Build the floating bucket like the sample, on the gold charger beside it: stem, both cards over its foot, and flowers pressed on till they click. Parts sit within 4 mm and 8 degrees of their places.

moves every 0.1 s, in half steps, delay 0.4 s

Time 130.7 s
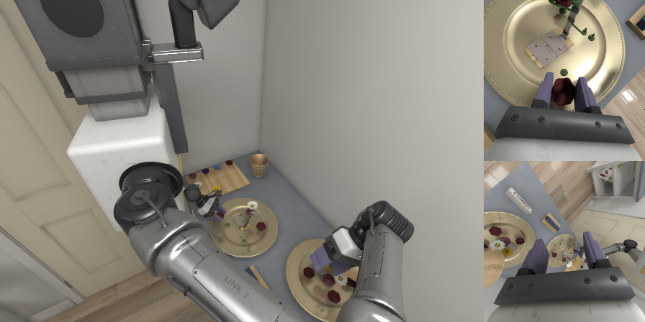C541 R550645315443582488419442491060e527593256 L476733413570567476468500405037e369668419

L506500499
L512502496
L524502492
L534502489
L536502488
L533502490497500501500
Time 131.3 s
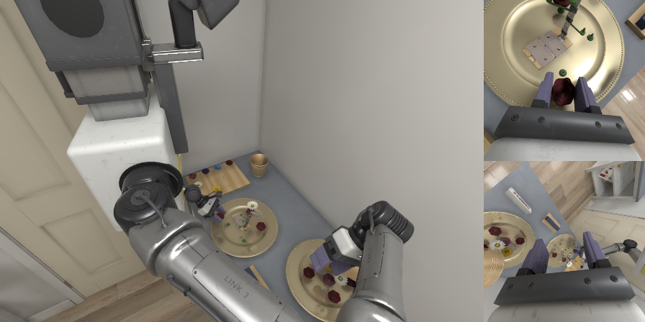C541 R550645315443582488419442491060e527593256 L476733412570567476468500405037e369668418

L522504493
L512506496500500500500
hold
L500502500
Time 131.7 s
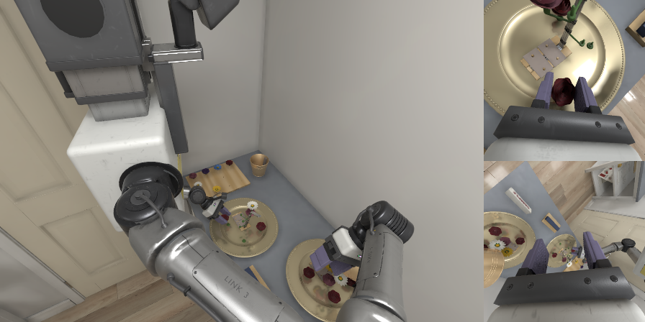C541 R550645315443582488419442491060e527593256 L482733410570567476468500405037e374671415

hold
hold
hold
hold
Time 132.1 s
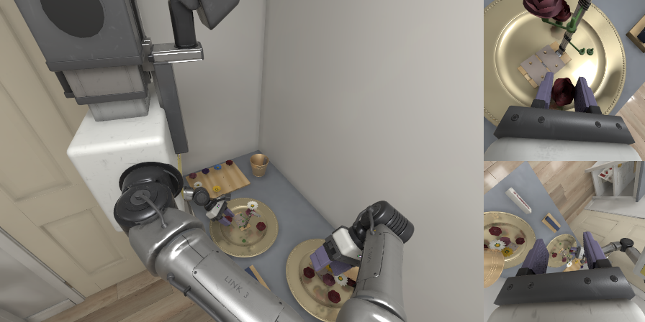C541 R550645315443582488419442491060e527593256 L485734409570567475468499405037e377673413

L502502501
L503504499
L503504499
L501506498
L500508500
L500510500
L500510500
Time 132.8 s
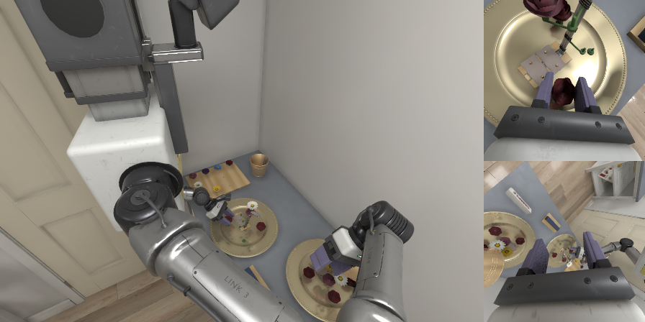C541 R550645315443582488419442491060e527593256 L486735410570567476468499405037e378673414

L500508500
hold
L500502500
hold
